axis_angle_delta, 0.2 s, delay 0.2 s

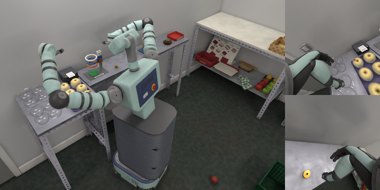R 475 -316 1017, 1 -1 -100, 37 -93 1, 46, tips 13 10 104, 18 68 105, 4 69 105. L 468 303 1201, 0 -17 -99, -100 0 0, 58, tips 12 -4 104, 18 -75 105, 3 -75 106. Base. Camera -575 878 1947, 40 -62 -67, -83 -56 1

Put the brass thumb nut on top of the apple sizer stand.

right position: 0.7 0.4 -7.9; rotation: 0.02 0.02 1.00 13.2; thumb: 0.0 0.0 0.0; index: 0.0 0.0 0.0; middle: 0.0 0.0 0.0
left position: 0.0 0.0 0.0; thumb: 0.0 0.0 0.0; index: 0.0 0.0 0.0; middle: 0.0 0.1 0.0
base: 0.0 0.0 0.0
